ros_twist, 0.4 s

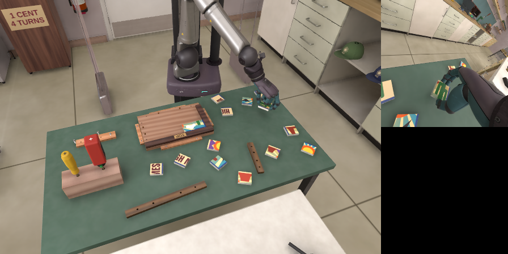R 353 344 910, 0 -1 -100, 56 83 -1, 43, tips 15 18 124, 24 77 126, 7 77 125, -9 41 57, -21 40 52. Base. Camera 1212 -4 1675, -69 1 -73, 2 100 0

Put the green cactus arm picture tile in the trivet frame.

twist: {linear: {x: 0.005, y: -0.088, z: 0.001}, angular: {x: 0.00, y: 0.00, z: -1.03}}
gripper: {position: 0.029}
thumb: {thumb_x: 0.001, thumb_y: 0.002, thumb_z: 0.000}
index: {index_x: 0.000, index_y: 0.000, index_z: 0.000}
middle: {middle_x: 0.000, middle_y: 0.000, middle_z: 0.000}
ring: {ring_x: -0.002, ring_y: 0.005, ring_z: -0.004}
little: {little_x: -0.001, little_y: 0.002, little_z: -0.002}
cmd_vel: {linear: {x: 0.000, y: 0.000}, angular: {z: 0.000}}
